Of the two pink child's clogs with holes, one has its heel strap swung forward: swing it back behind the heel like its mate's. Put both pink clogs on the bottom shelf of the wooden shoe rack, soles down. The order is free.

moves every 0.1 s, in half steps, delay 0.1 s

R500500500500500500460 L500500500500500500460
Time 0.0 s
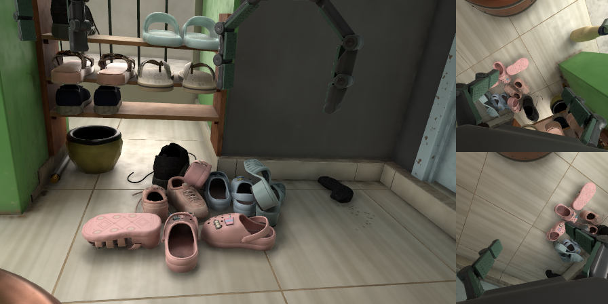C521 R517522356500600500417500556138e570461284 L430515393500600500417500556138e357479353

R503500503498502501460 L506506498500498500460e498498507
R509502510497502503460 L518516497500494500460e498494520
R519502521494506506464 L538538495500486500460e512502519
R529506533491508511500 L558562492500478500460
R536506541490512514500 L577582491500472500500
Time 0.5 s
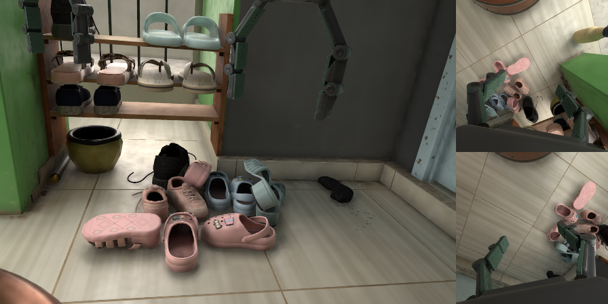C521 R520522358497600497419500559105e570461285 L435520393500600500414500551107e358479355

R539508546488512514500 L587592490500468500500
R539508546488512514500 L593596488502466499500
R542508548488512514500 L595596488501466497500
R542508548488512514500 L595598488501466497500
R544508547488514514500 L595598488501468497500
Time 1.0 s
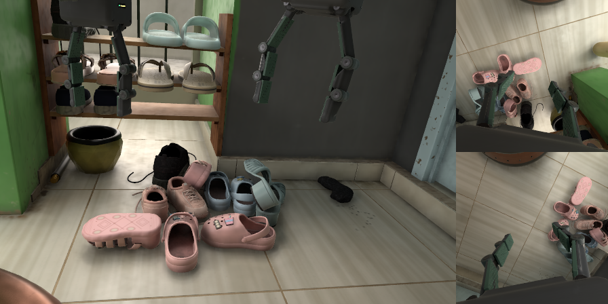C521 R528524368486598488424497565095e571458292 L453540391499600500405500530085e376487351

R542508548488512514500 L595598488502468499500
R542510548488514514500 L595598488502470499500
R542508548488512514500 L593596490501470497500e588512487
R542510548488512514500 L593598488501470497500e587508492
R540508548488512514500 L591596489501470497500
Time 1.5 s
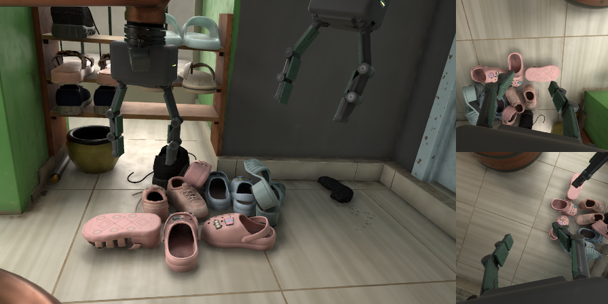C521 R537526378475595481431496572095e569456302 L472560389499600499400499508085e394490348

R541508546488512514500 L591594489501470497500
R536506541490512514500 L579580490501474497500
R529504533490510509500 L560562492501480497500
R517502522495506506500 L536538495
L518518499
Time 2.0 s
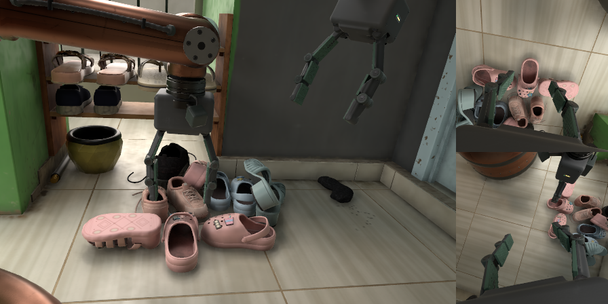C521 R544528386465590475437496578095e565452313 L487576387500600500400500492085e411490347

R503500503 L506506500
hold
hold
hold
R500502500 L500502500
R499514498498500501500e490530501 L497514499e499514503
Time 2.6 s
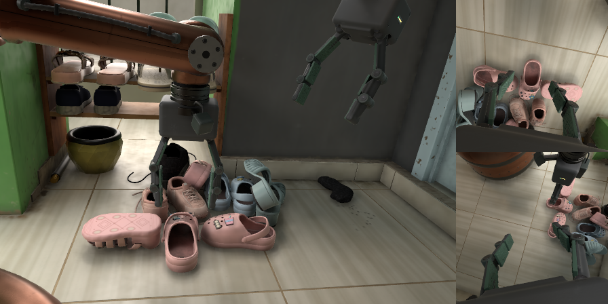C521 R544528386464590476437496578095e565452314 L488577387500600500400500491085e411490347

R499532496e480566498 L496532495499498503500e499530503
R497548497e476596497 L496546495e497548503
R497546499e475600495 L500544500e499552503
R501526502e472580498 L504526505502500499500e497538503
R503506503e475548499 L504508505
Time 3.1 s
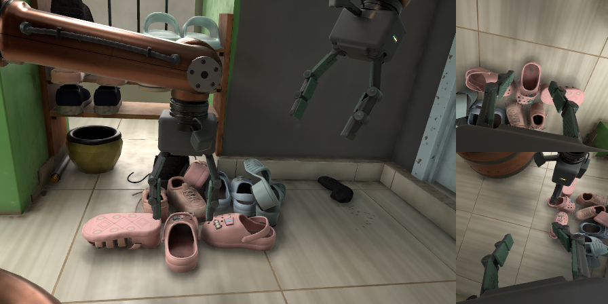C521 R544535386464590475437496578095e561468313 L488584386499600499400499490085e411498348

L503498503
hold
hold
hold
R498500501502500499500
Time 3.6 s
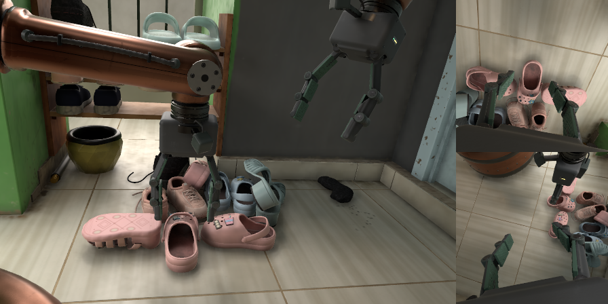C521 R544535386464590475437496578095e559471313 L488584387500600500400500490085e411498348

L500504500
L500514500
L499532498
L497558499499498498500
L496578499
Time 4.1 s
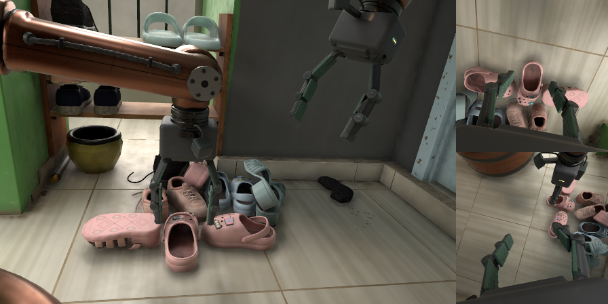C521 R544535386464590476437496578095e559471313 L488588387500600500400500490085e412498348

L496586499
L496582499
L497568499
L498556501
L500538500
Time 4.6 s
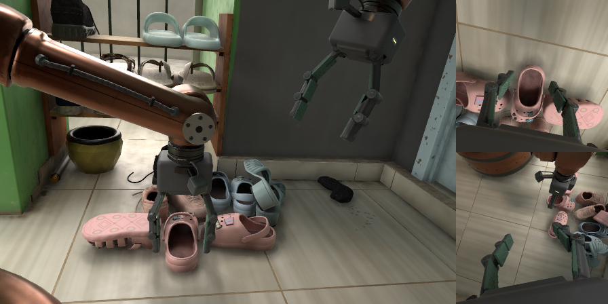C521 R544535386464590476437496578095e559471313 L487604387500600500401500490085e417498350

L500526500500500500463
L499514498
L500508500
hold
hold
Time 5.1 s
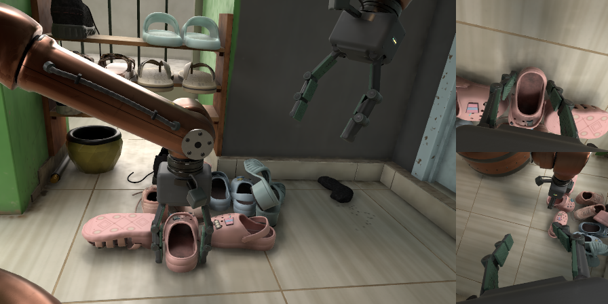C521 R544535386464590476437496578095e559471313 L487608387500600500401500490064e420497351

hold
hold
hold
R500500500498502501500 L500488500
R503500501497502503500e508488506 L500474500
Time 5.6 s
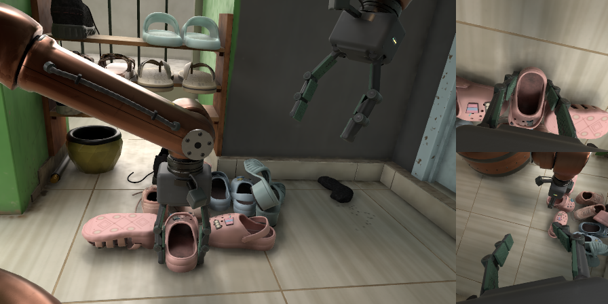C521 R544535386464590476437496578095e559471313 L487608386500600500401500490063e420497351

R503502503495504504500e512482513 L501444502
R506504505495506506500 L500416500
R506506506494506508500 L502392499e454506487
R507506508494508508500 L503380497500504500500
R505506509492508509500 L513382494500516500500
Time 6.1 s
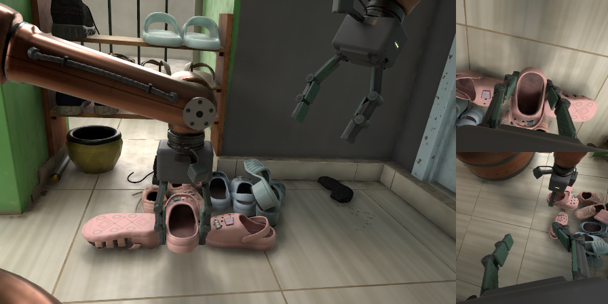C521 R545536387459587474440497580095e560468316 L488591387501600500401501490063e412498348

R505506509492508509500 L525390486500530500500
R506508506492506509500 L544404478501552502500
R509508508494506508500 L558416472501568502500
R507506508494506506500 L570426468501580502500e535490552
R507506508494508506500 L575432464500586500500
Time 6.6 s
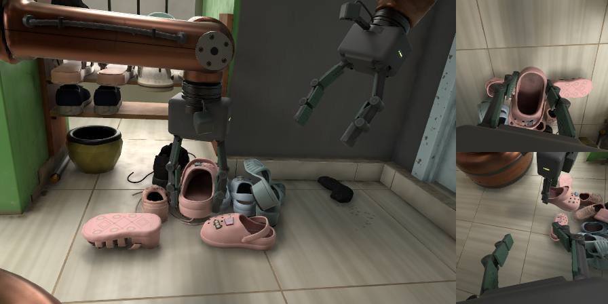C521 R546538389453583471445497583095e558465322 L496572382501600501403500525063e413498352

R507506508492508507500 L576434462498590501500
R507506508492508509500 L576434462498590501500
R505508509492506509500 L573436465498586501500
R504506507494506508500 L567442467500578500500
R506506505495506506500 L551456474500560500500
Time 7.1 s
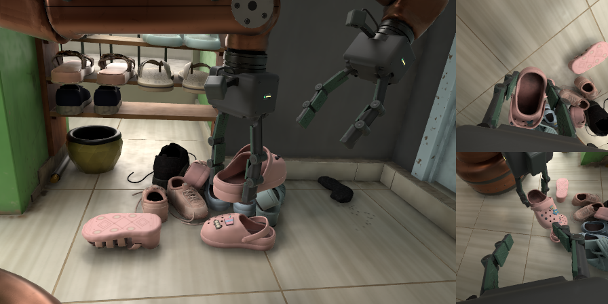C521 R547540391446578469449499586095e554460331 L511559375500600500435500576063e423494363

R503504503497504503500 L536470482500542500500
L519484492
L509492495499510498500
hold
hold
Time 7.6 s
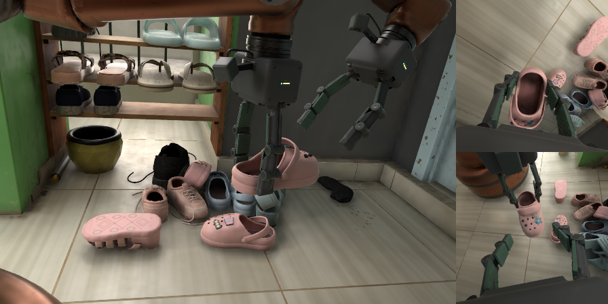C521 R548540391444577469451500587095e553458333 L516555373500600500451500587063e427492366

hold
R492512494
R480526489498500501500
R461550481497500499500
R448566474496498499500
R446568473
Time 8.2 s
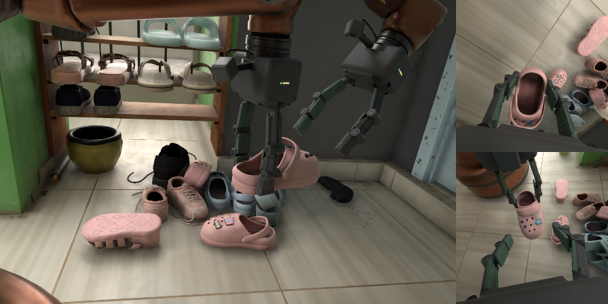C521 R544545389445577468451501587095e550462332 L516555373501600500451500587063e427492366

R454562474497498499500
R467546481
R479530486499500498463
R487514493 L500496500
hold
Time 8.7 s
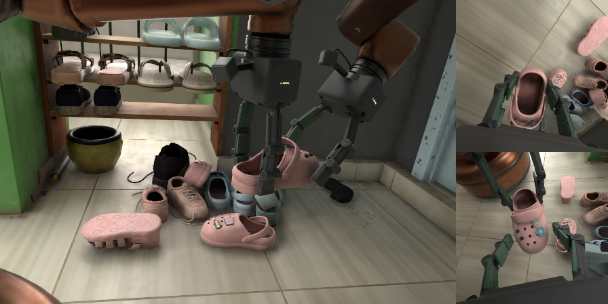C521 R536556385446577466450502586092e546467330 L516555373501600500451500587063e427492366

R498496501 L500494500
L500494500
R500494500 L500494500
R500494500 L500494500
R500494500 L500494500
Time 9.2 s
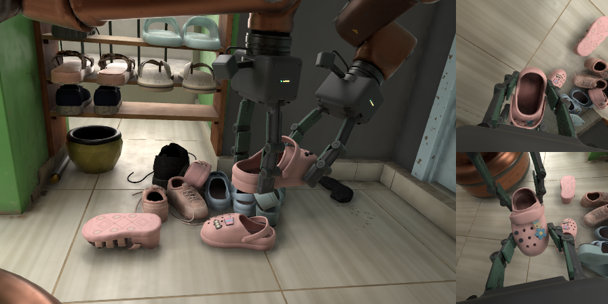C521 R536556385446577466450503586073e547467329 L516554373500600500451500587063e427492366

R500494500 L500494500500500500540
L500494500500500500540
L500494500500500500540
R499498498 L500492500503500495540
L503490501505500488540
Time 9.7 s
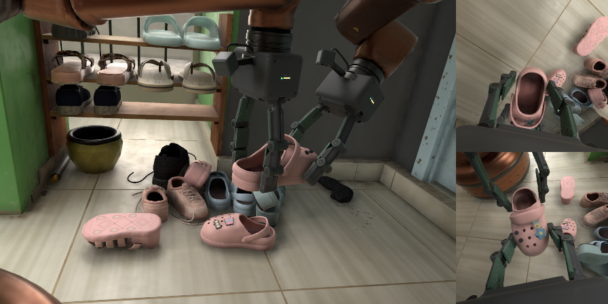C521 R536555385446577466450502586072e547467329 L516553373501600500451500587084e427492366

L503486503512498477540e452510500
L505482503515498468540
L505478503519498461500
L505476503521498458500
L505476503522498457500
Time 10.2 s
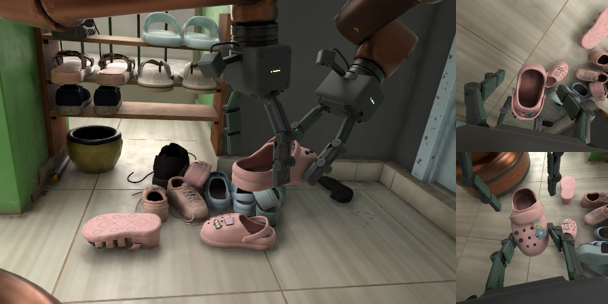C521 R536555384446577466450502586072e547467329 L517550373519598509450501587128e415495365

L505476503521498458500
L505480503518500465500
L503484501515506474500
L502490499525538494500
L502494499541576510500e492474590
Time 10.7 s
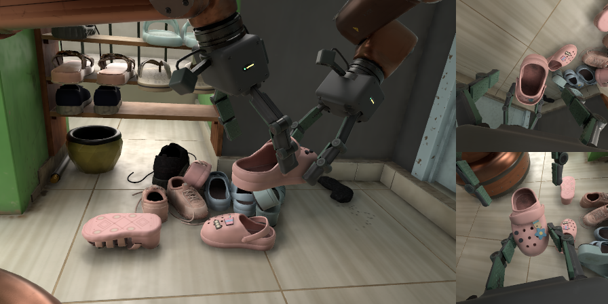C521 R536555384446577466450502586072e547467329 L518546374542588522451502587137e402496363

L501498502553606523500
L501500502559618530500
L499500503560620532500
L498500501560620532500e541430627
L498500501558620532500
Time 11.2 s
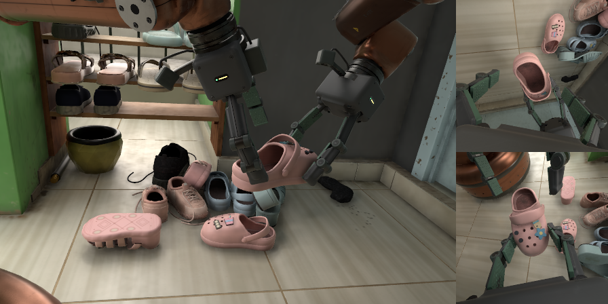C521 R536555384446577466450502586072e547468329 L518545374544587523523464590137e406486388

L499500503556614531500
L503506503541582523500
L506514505521546512500
L513528507
L519536509
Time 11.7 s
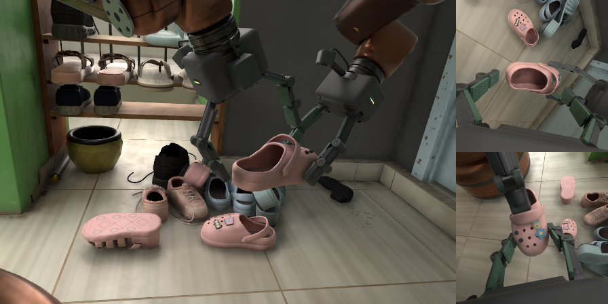C521 R536555384446577466450502586072e547468328 L518547374544587523575451545137e413476402

L519536509
L515530508
hold
L504508501
hold
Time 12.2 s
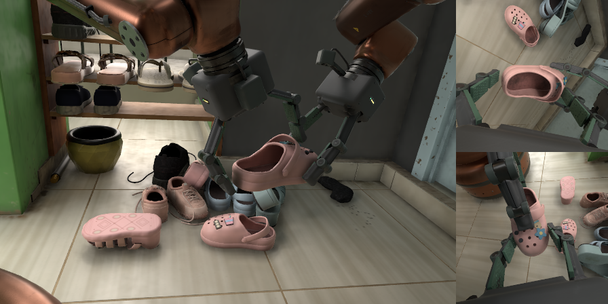C521 R536555384446577466450502586072e547468328 L521553376544587522575451545137e415478400

hold
L500498500
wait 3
L500498500
hold
hold
L500496500500500500478
L498496501502500499500
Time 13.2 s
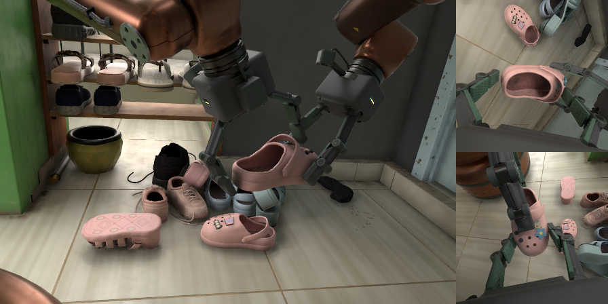C521 R536555384446577466450502586072e547468328 L522553376544587522575451545137e415478400

L497496499503500497500
L497496499505500494500
L495494497507500487500
L492490496509500482500
L488488495514498477500
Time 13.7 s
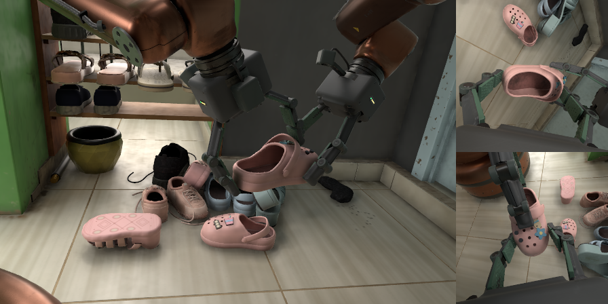C521 R536555385446577466450503586072e547468328 L521552376548584525572446543125e412479399

L486488494515498474490e457516482
L483488493516498472490e451518477
L481490491516498472490
L478492490516498470490
L476494491516498470490
